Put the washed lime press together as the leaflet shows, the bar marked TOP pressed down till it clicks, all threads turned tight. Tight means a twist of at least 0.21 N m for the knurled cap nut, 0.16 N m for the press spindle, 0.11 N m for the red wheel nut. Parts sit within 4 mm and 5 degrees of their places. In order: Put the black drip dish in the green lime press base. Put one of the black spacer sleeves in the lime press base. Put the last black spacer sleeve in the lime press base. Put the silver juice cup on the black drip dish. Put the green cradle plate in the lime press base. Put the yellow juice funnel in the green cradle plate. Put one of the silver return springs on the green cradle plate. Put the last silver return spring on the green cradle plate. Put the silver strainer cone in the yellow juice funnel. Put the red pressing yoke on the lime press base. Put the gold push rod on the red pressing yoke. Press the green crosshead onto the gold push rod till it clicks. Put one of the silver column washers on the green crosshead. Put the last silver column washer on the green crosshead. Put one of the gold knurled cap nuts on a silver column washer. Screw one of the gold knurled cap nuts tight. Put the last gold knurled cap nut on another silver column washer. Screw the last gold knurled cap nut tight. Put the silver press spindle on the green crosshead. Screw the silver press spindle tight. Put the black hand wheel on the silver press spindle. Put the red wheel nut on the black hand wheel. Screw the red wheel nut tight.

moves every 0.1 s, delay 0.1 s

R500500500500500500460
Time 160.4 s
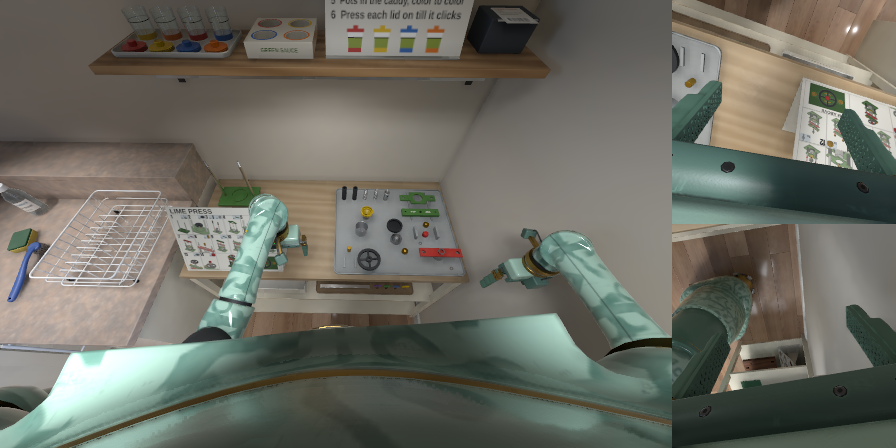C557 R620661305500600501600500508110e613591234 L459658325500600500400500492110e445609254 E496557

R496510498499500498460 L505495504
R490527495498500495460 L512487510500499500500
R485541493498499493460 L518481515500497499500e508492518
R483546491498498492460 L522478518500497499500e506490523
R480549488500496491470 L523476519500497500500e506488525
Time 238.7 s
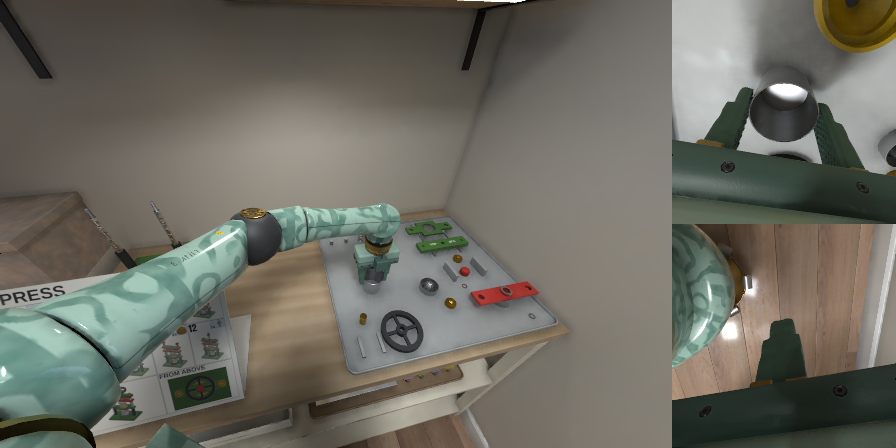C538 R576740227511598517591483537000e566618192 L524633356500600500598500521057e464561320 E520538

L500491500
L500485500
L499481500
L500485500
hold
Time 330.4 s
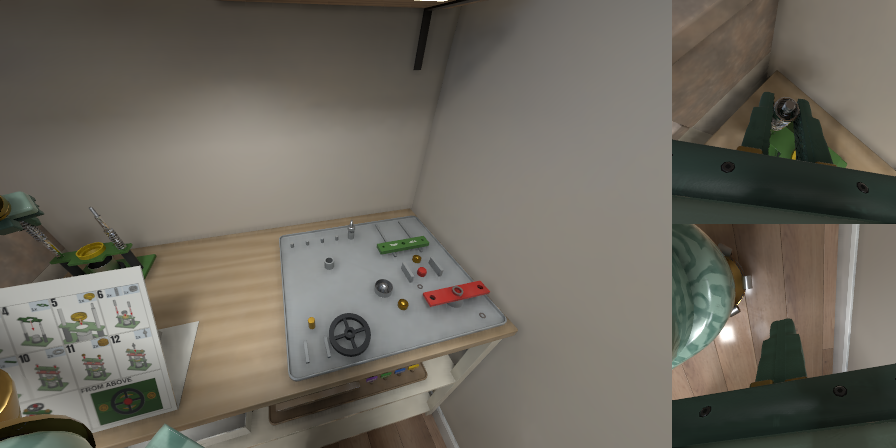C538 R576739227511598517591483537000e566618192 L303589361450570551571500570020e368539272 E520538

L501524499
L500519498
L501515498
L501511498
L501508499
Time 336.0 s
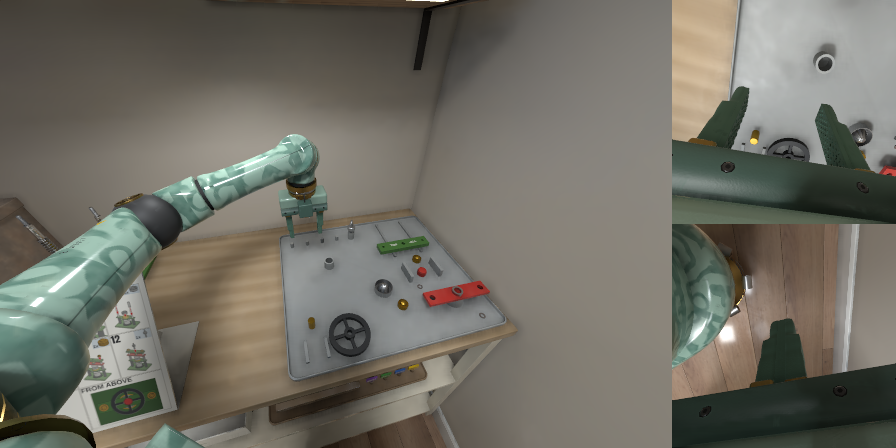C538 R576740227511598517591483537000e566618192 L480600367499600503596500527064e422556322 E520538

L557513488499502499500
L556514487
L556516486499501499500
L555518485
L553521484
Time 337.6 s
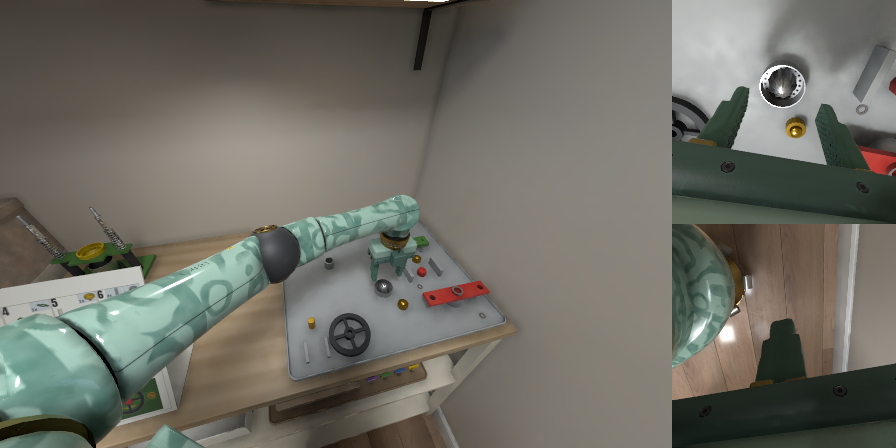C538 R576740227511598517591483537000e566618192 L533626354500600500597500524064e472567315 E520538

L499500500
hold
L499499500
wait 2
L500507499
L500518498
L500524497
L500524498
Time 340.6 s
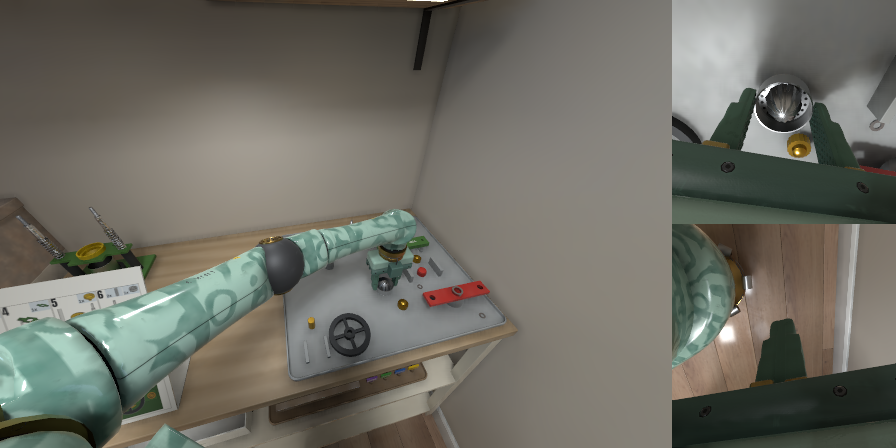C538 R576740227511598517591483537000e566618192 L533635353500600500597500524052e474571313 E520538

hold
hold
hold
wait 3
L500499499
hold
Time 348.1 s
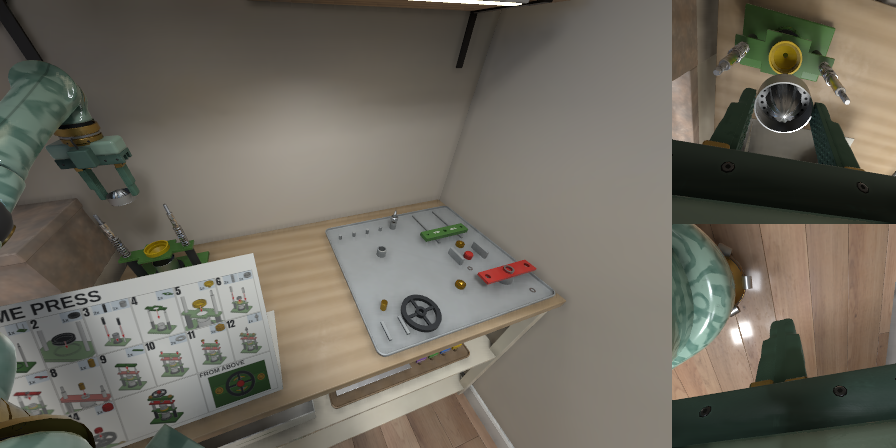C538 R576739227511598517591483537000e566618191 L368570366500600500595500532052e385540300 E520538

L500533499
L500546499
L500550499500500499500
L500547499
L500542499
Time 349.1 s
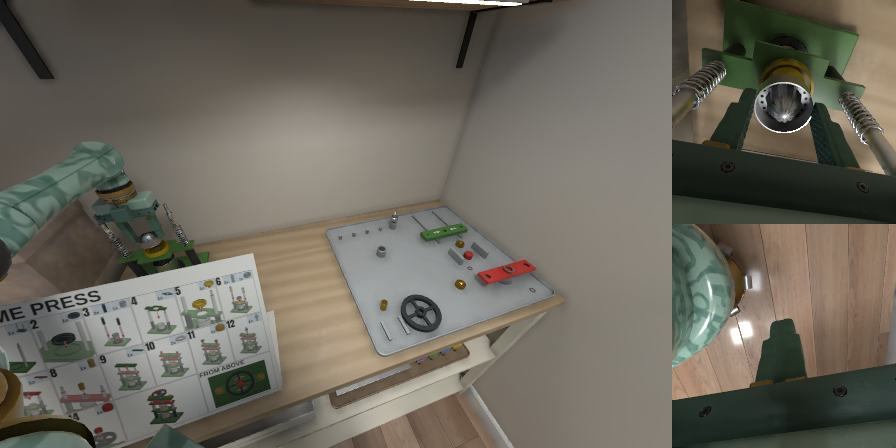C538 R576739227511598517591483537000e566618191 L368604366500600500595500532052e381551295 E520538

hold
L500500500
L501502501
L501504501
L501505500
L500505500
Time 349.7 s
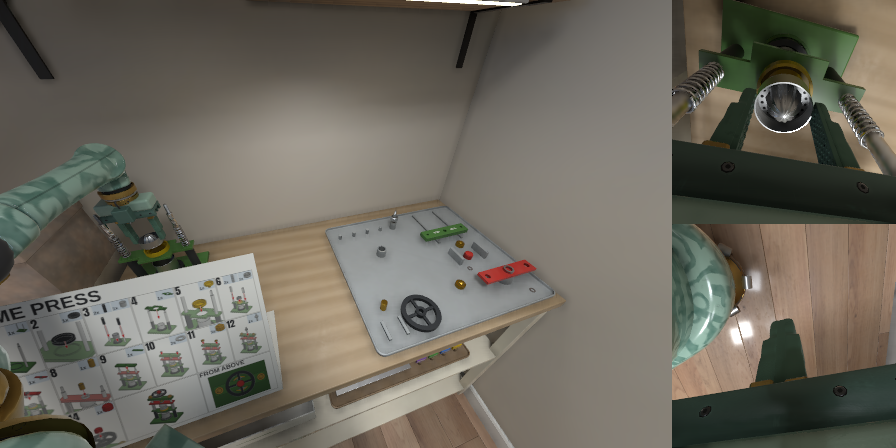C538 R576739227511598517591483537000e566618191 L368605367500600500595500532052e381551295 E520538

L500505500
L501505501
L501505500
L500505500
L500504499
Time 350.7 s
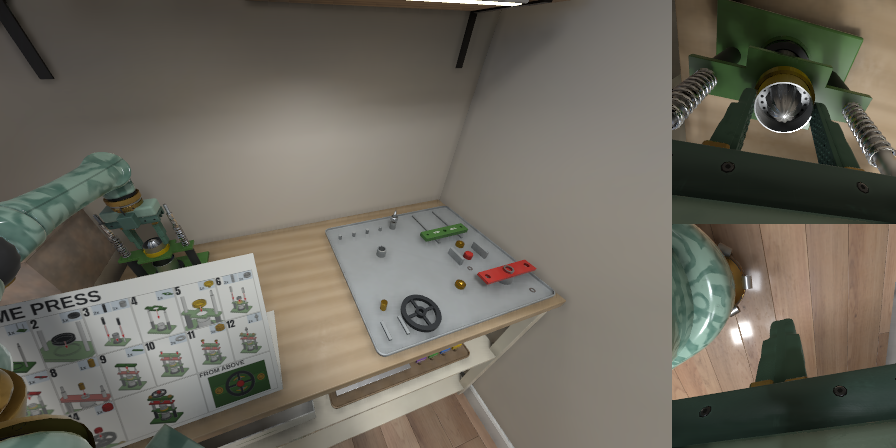C538 R576739227511598517591483537000e566618191 L369610367500600500595500532052e381553296 E520538

L500502499
L500502500
L500502500
L501502500
L501502499
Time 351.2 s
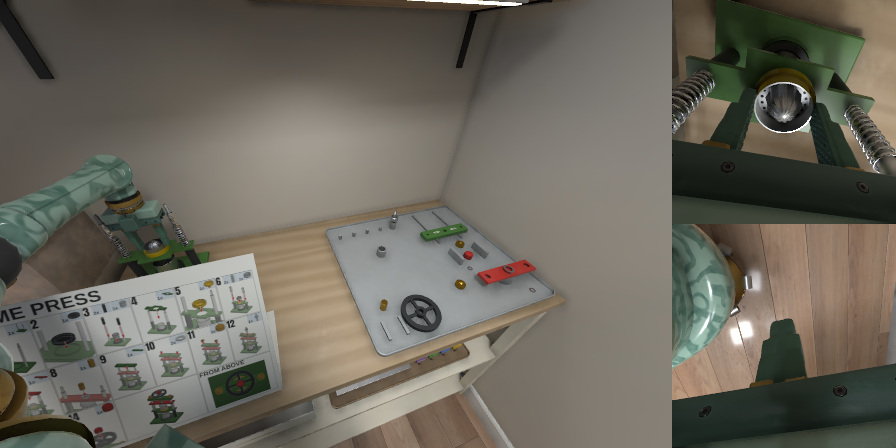C538 R576739227511598517591483537000e566618191 L368611367500600500595500532052e382553296 E520538

L500502499
L500499500
hold
hold
hold
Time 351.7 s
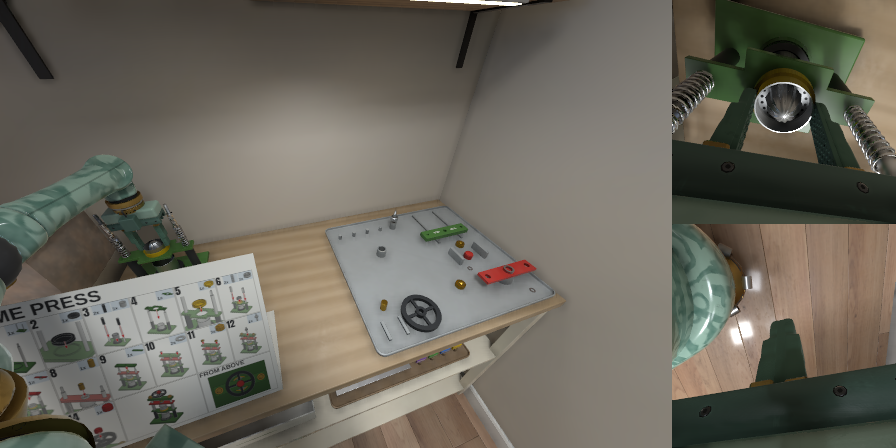C538 R576739227511598517591483537000e566618192 L369611367500600500595500532052e382553296 E520538

hold
hold
L500500500500500500512
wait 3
L500498499
L500493499
L500486500
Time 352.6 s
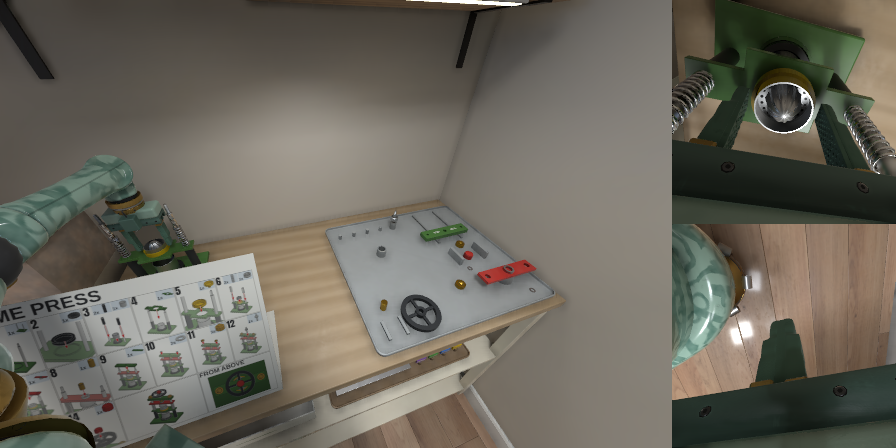C538 R576739227511598517591483537000e566618191 L369611367500600500595500532064e382553296 E520538

L500477500
L500468500
L500459500
L499452500500500501500
L500450500
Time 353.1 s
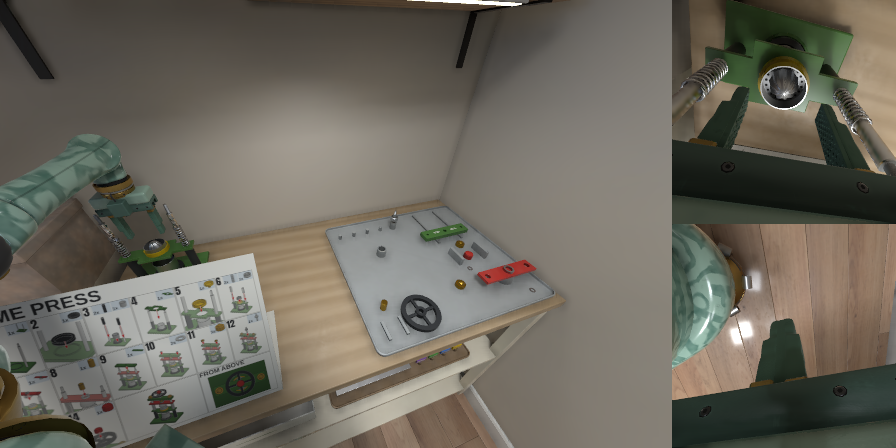C538 R576739227511598517591483537000e566618191 L369597367500600500595500532064e381549296 E520538

L500451500
L500457500
L500465500
L500480500
hold
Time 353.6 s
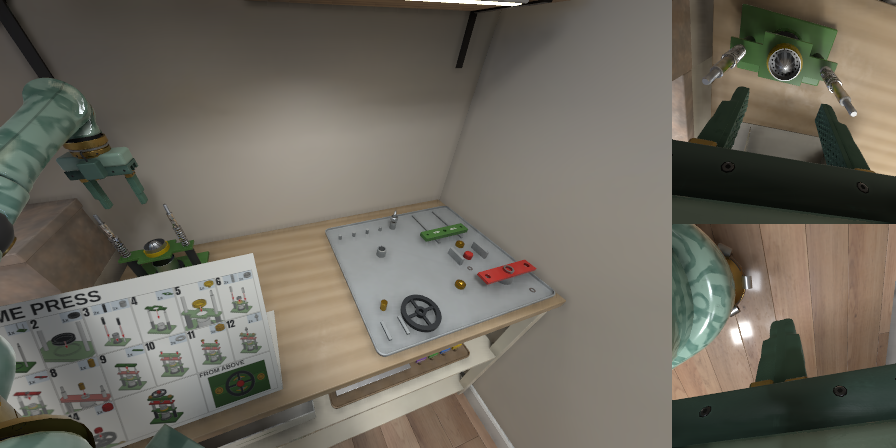C538 R576739227511598517591483537000e566618192 L368574367500600500595500532064e384542300 E520538

hold
hold
hold
B503496498
B507490496
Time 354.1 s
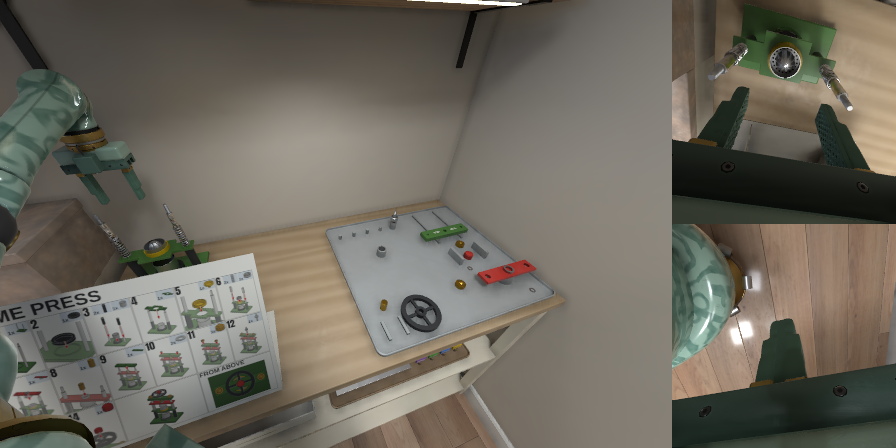C538 R576739227511598517591483537000e566618191 L368573367500600500595500532064e384542300 E520538

B513482493
B518475489
B522469486
B525463484
B529458482
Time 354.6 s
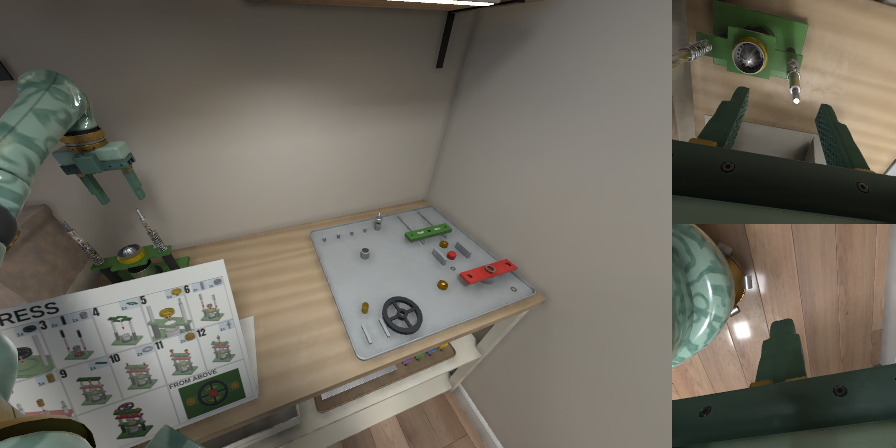C538 R576739227511598517591483537000e566618191 L368573367500600500595500532064e385542300 E520538

L502498500 B532454480
B533452479
B534451479
B534452479
B533453480
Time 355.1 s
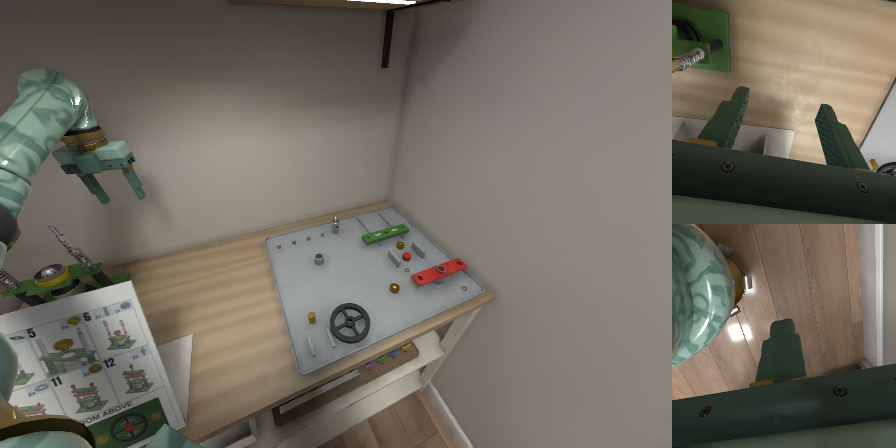C538 R576739227511598517591483537000e566618191 L368573367500600500595500532064e384542301 E520538

B531455481
B528459482
B525464484
B521471487
B516477490
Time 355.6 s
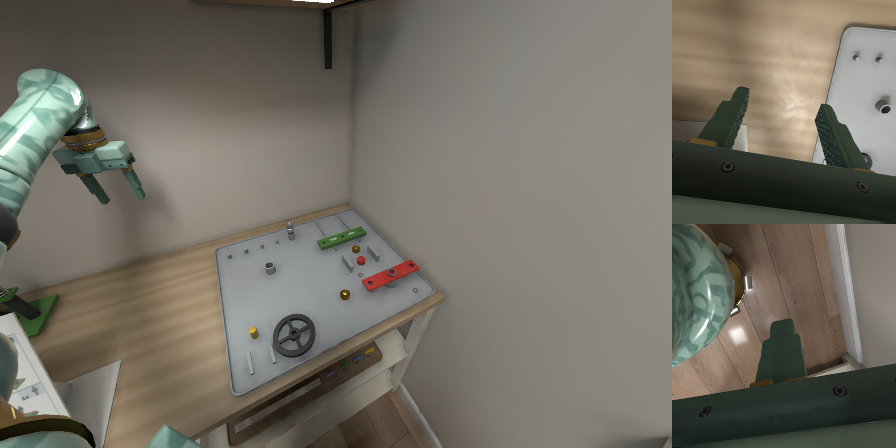C538 R576739227511598517591483537000e566618191 L368572367499600500595501532064e384542301 E520538

B511485493
B506492497
hold
hold
hold
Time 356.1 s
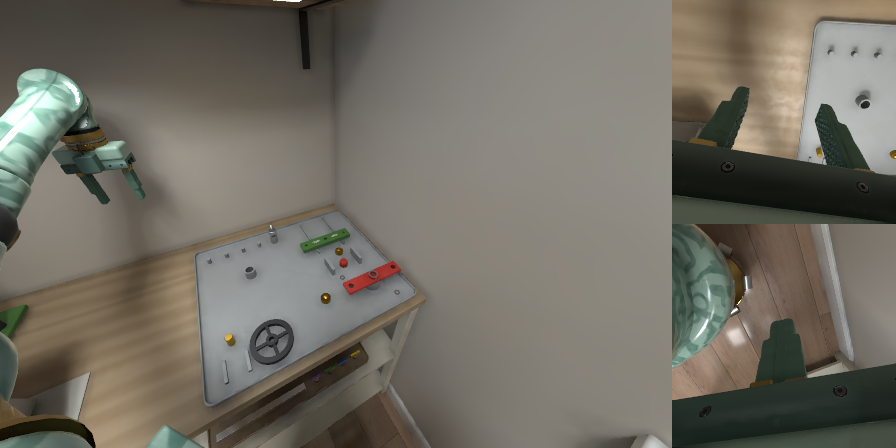C538 R576739227511598517591483537000e566618191 L368573367499600500595501532064e384542300 E520538

hold
L509497499500494500500
L518496497500488500500
L531500496500484500500
L544506494500482500497
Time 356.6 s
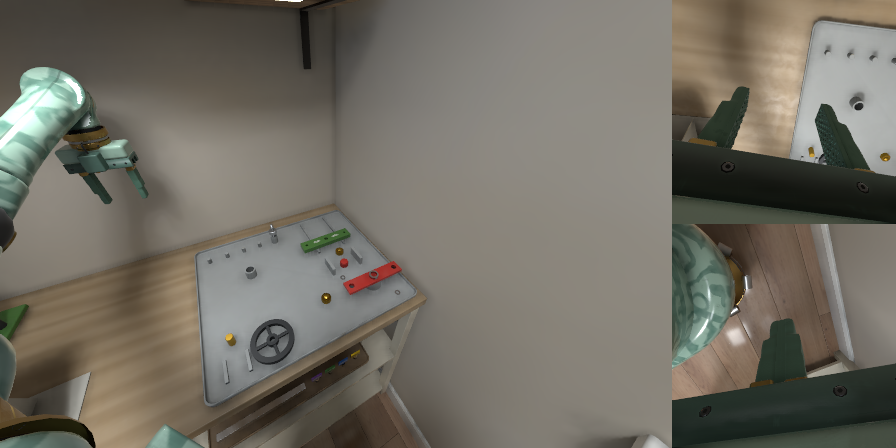C538 R576739227511598517591483537000e566618191 L372572367500600500592500540064e384542299 E520538

L551511494500482500500
L554513494500483499497
L554514494499485499500
L554514494499485499500
L554515495500486499500
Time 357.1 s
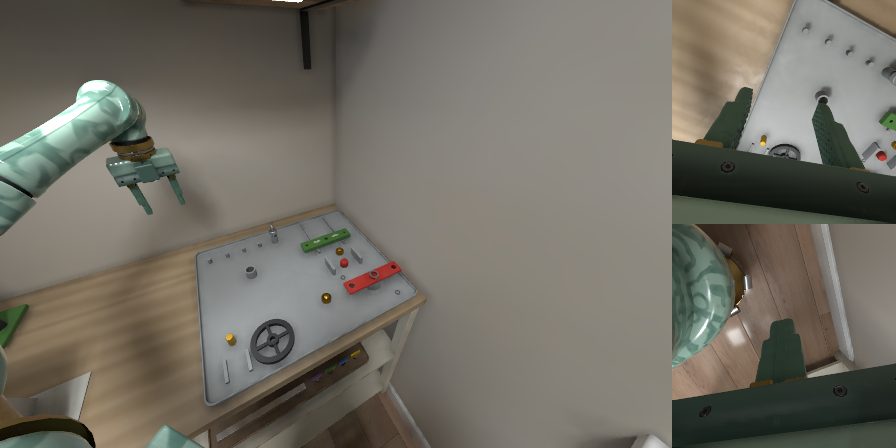C538 R576739227511598517591483537000e566618192 L397577364499600500575501566058e381543297 E520538

L554515495500486499500
L554515496500486499500
L554515496500486499500
L553516496500487500500
L552516496500487500500
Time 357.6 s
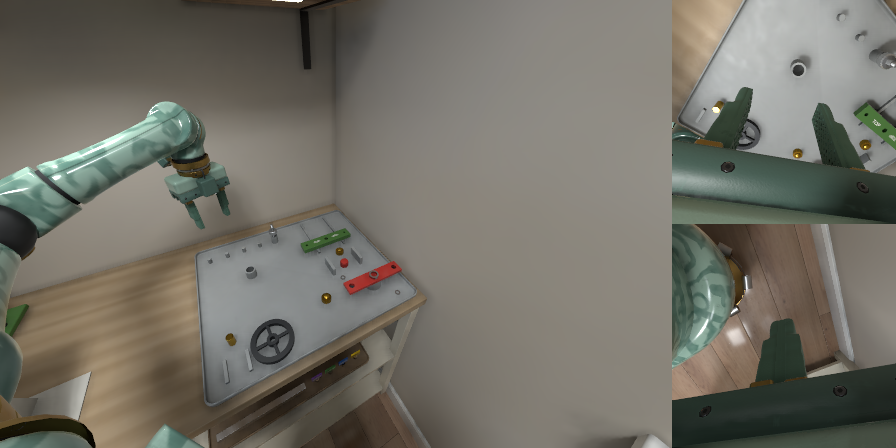C538 R576739227511598517591483537000e566618191 L425585362499600500556500583058e387546303 E520538

L553515496500487499500
L553515496500487499500
L552516497500487500500
L552516497500487500500
L552516497500487499500
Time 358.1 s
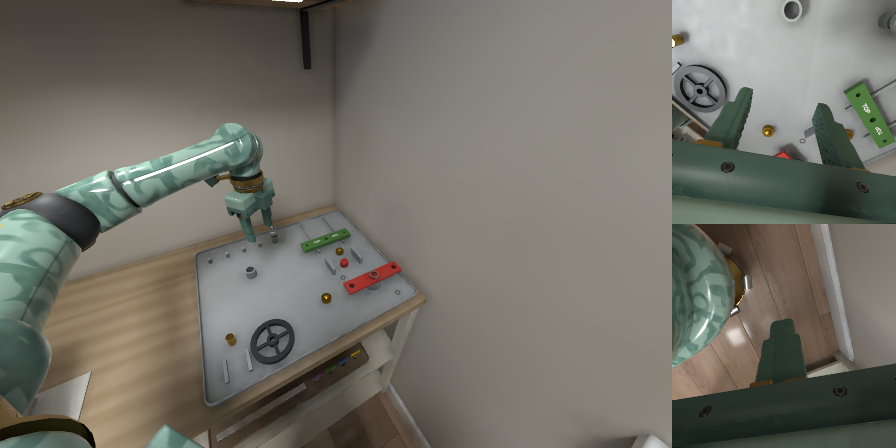C538 R576739227511598517591483537000e566618192 L452594361499600500534501594058e400550313 E520538

L552516497500487499500
L552517497500487500500
L552517497501486500500
L552517497501486500500
L552517498501486499500
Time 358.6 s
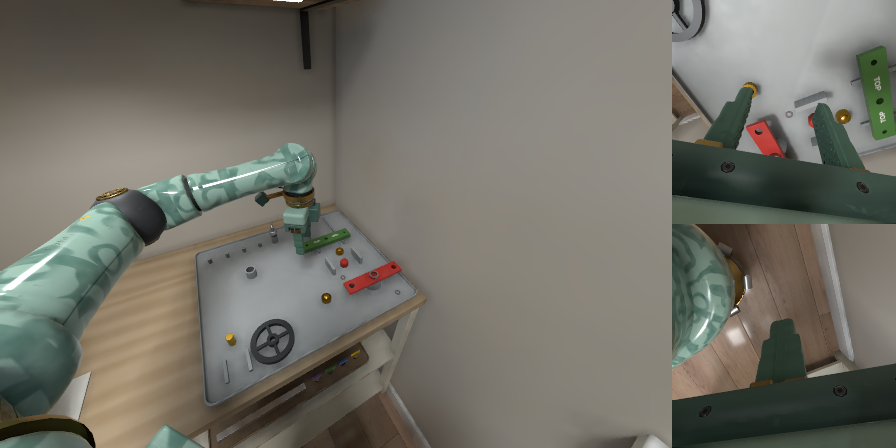C538 R576739227511598517591483537000e566618191 L480603360499600499510501599058e419553321 E520538

L552517498500485499500
L551518498500485500500
L551518499501484500500
L550519499501483499500
L547520499501482499500
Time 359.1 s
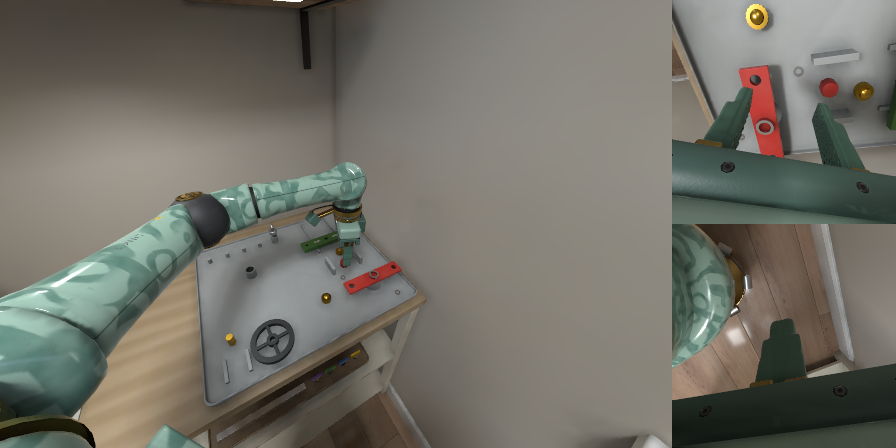C538 R576739227511598517591483537000e566618191 L507612359499600499483501599058e444557324 E520538

L541520500501482500500
L529517500501484500500
L517513500501487499500
L506507500501493499500
hold
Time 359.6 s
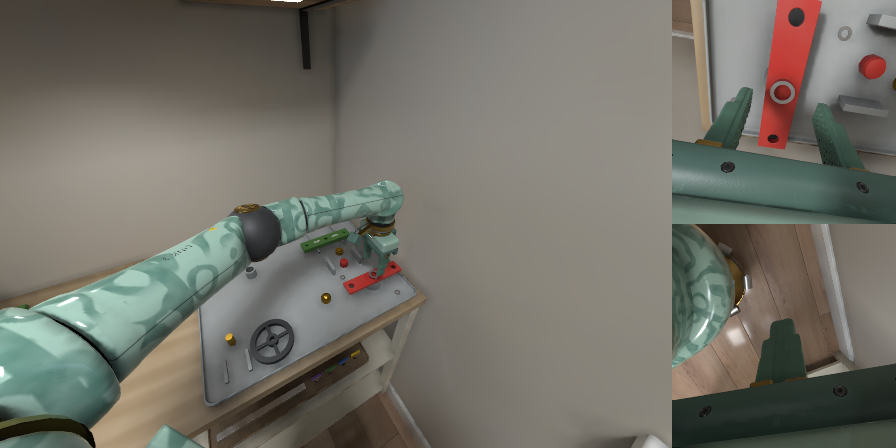C538 R576739227511598517591483537000e566618192 L525621359499600499455500589058e464560320 E520538

hold
L501511501
L502522501500499500500
L502526501
L500522501
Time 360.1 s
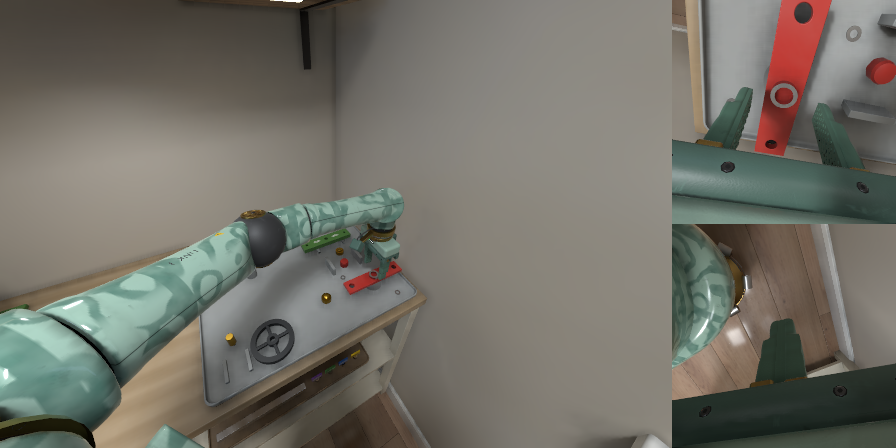C538 R576739227511598517591483537000e566618192 L526627359500600500453500588058e467562319 E520538

L500516500
L500511500
L500505499
hold
L499500500
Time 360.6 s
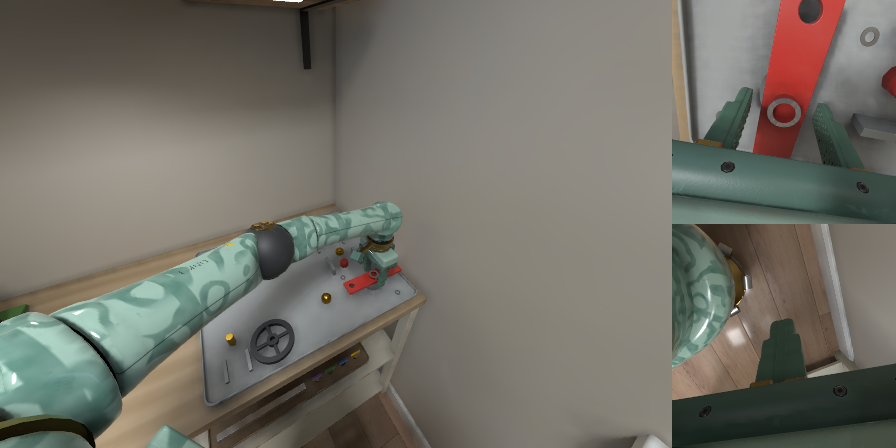C538 R576739227511598517591483537000e566618191 L526634359500600500452500588058e469566317 E520538

L500500500500500500460
L500500500500500500460
L500499500500500500460
hold
L500498500
L500495500
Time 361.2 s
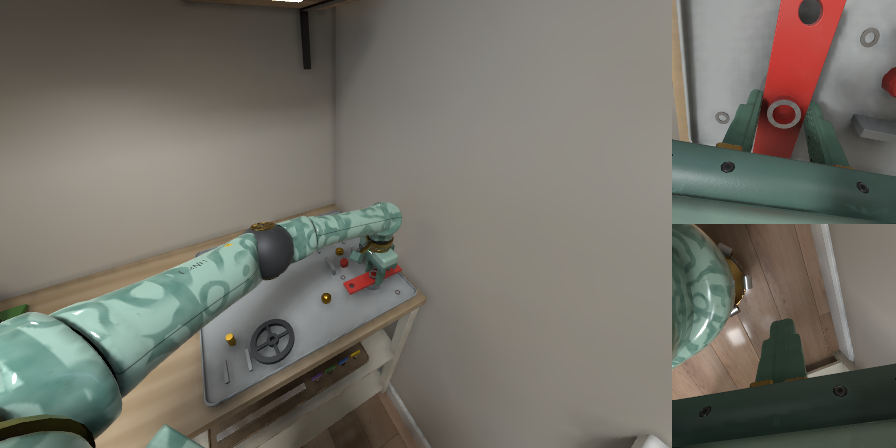C538 R576739227511598517591483537000e566618191 L526635360500600500452500588039e469566317 E520538

L500489500
L500483500
L500481499
L500486499
hold
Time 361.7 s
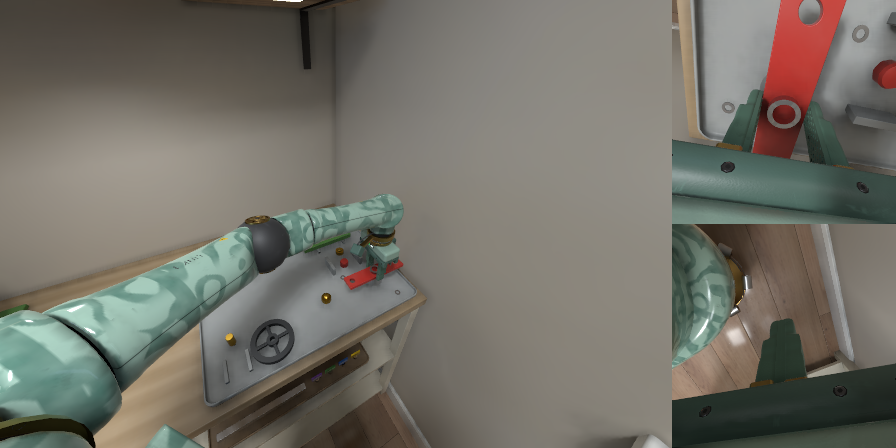C538 R576739227511598517591483537000e566618191 L526628359500600500452500588039e468564318 E520538

L500498500
hold
L497497499
L483490499
L466482498
L452478498500499499500e442490515
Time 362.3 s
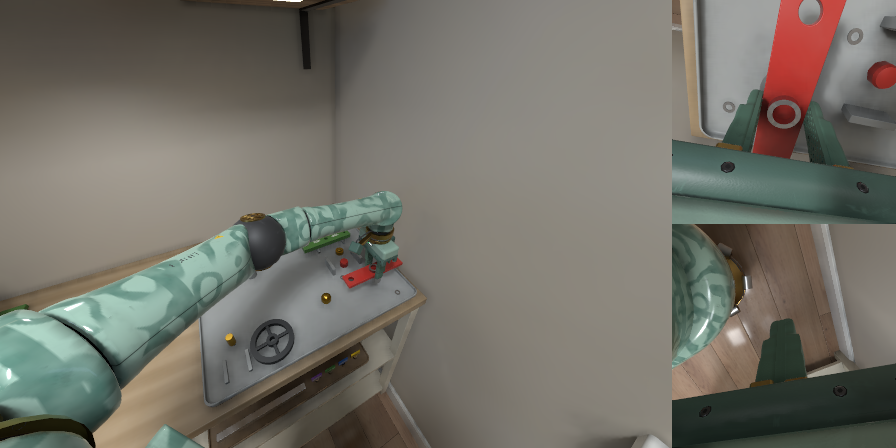C538 R576739227511598517591483537000e566618191 L523626359500600500452500588039e463563320 E520538

L446478497499499500500
L445479497
L445478497499499501500
L444479496
L443480496
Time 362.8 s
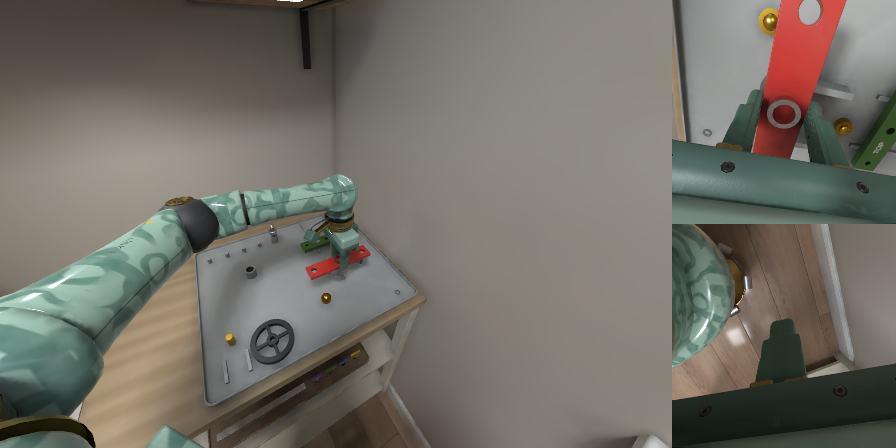C538 R576739227511598517591483537000e566618191 L497616358500600500451500587039e433558324 E520538

L444480496
L444479497499499500500
L444480496
L444480496
L444480496
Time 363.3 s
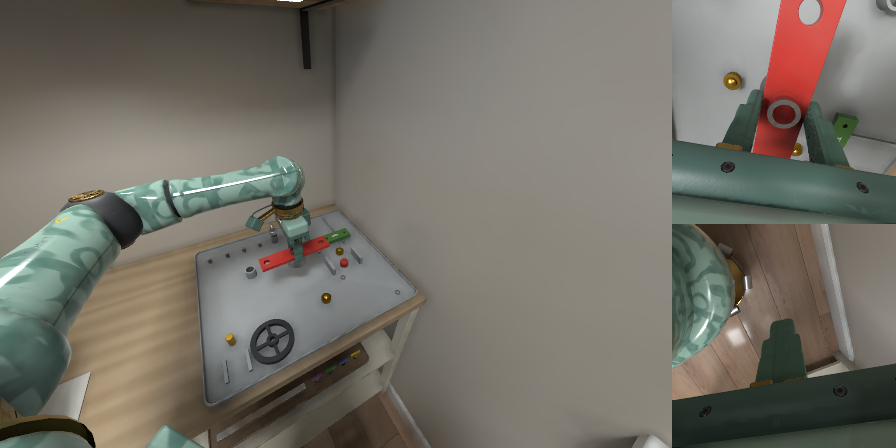C538 R576739227511598517591483537000e566618191 L468606356501600500450500587039e407552317 E520538

L444480496
L444480496500499501500
L444480496
L444480496
L444481496
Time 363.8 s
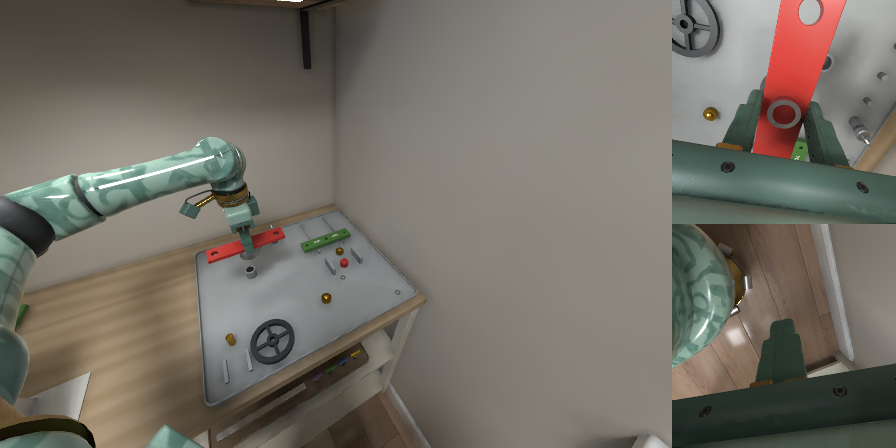C538 R576739227511598517591483537000e566618191 L440596353500600500450500586039e388546303 E520538

L444481496
L444480496500499500500
L444481495
L444481495
L444481495
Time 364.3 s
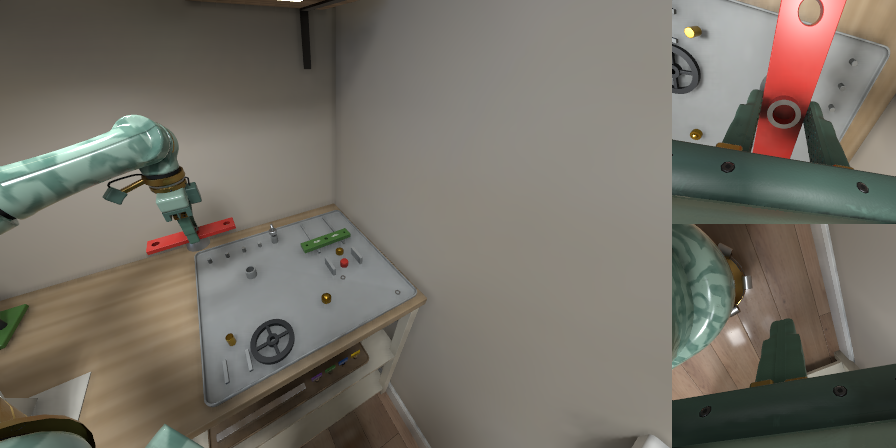C538 R576739227511598517591483537000e566618191 L411586351501600500449500586039e376542289 E520538

L444481496
L444482495500499501500
L444482495
L444483495
L445485495
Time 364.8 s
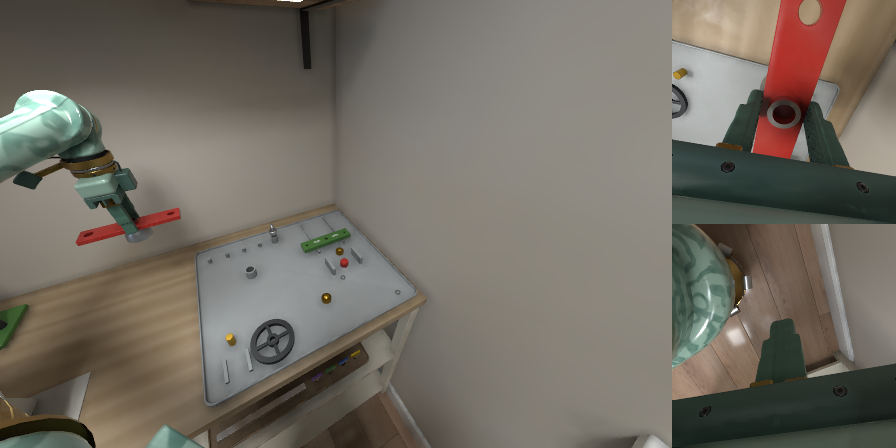C538 R576739227511598517591483537000e566618191 L382577348500600500449500586039e371540279 E520538

L451491495500499501500
L461497496
L478500497
L492499499
hold
